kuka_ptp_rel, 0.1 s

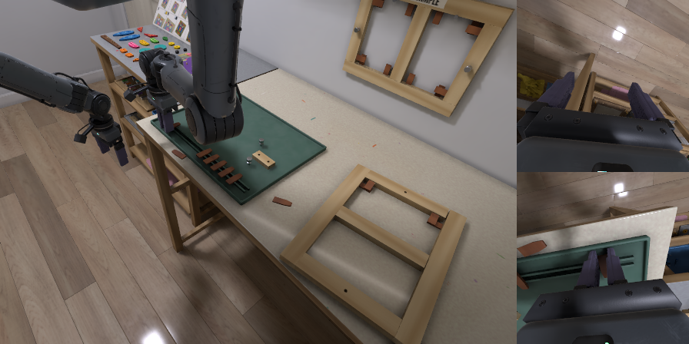R joints -1 1 -66 90 -12 -88 89, 182 110 825, 0 1 -100, 20 98 1, 18. L joints -47 -7 10 97 -4 -49 -9, 61 269 694, 0 0 -100, 0 100 0, 94. Torso joints 570. Base. Camera -306 -559 1395, 61 38 -69, 58 -81 6

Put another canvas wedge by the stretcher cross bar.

R: PTP_REL {A1 -0.38, A2 0.29, A3 0.60, A4 1.40, A5 -0.18, A6 -1.00, A7 -0.42}
R: GRIP(16.8)
